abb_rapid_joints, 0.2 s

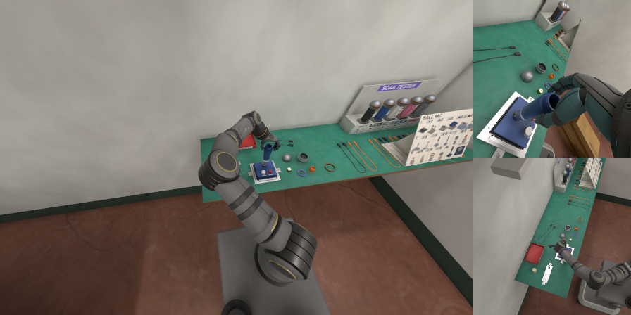R joints -45 63 -73 89 26 61 75, 513 -114 967, 0 1 -100, -12 -99 -1, 47, tips 13 8 105, 20 67 105, 5 68 106. Torso joints 590. Base. Camera 15 146 1557, 62 -12 -78, -18 -98 0
MoveAbsJ [-45.4,63.5,-73.0,89.4,25.7,60.7,74.9], vmax, fine, tool0;
g_MoveTo 46.6;
Set_thumb [12.8,8.5,104.7];
Set_index [20.1,67.4,105.1];
Set_middle [5.0,68.0,105.6];
Set_torso [590.4];
Set_base [0.0,0.0,0.0];

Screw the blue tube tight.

MoveAbsJ [-49.6,49.7,-68.7,105.3,22.3,34.1,48.0], vmax, fine, tool0;
g_MoveTo 49.9;
Set_thumb [12.9,7.5,104.7];
Set_index [20.1,69.8,105.0];
Set_middle [5.0,70.9,105.6];
Set_base [0.0,-0.1,0.0];
